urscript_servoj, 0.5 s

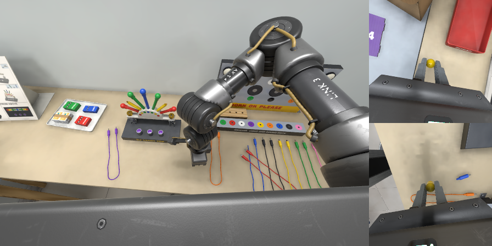R joints 91 0 -113 128 -71 -14 123, 316 -54 73, 1 0 -100, 100 5 1, 21. L joints 73 74 -99 33 -57 -1 140, 349 905 77, 1 41 -91, 100 -9 -3, 21. Torso joints 758. Base. Camera 119 -2 640, 54 -2 -84, -4 -100 0
servoj([1.5932, -0.0085, -1.9789, 2.2411, -1.2314, -0.2377, 2.1533]) # right
rq_move(207) # right
servoj([1.2803, 1.2829, -1.7318, 0.5837, -0.9882, -0.0254, 2.4474]) # left
rq_move(207) # left
set_torso([0.758])
set_base([0.000, 0.000, 0.0000])

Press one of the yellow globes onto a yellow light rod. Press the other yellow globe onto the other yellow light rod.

servoj([1.8178, 0.2299, -1.7647, 2.3652, -1.1401, -0.0704, 2.0683]) # right
rq_move(255) # right
servoj([1.7339, 1.1631, -2.0637, 0.3279, -1.3280, 0.3342, 1.8648]) # left
rq_move(255) # left
set_base([0.000, 0.000, -0.0001])
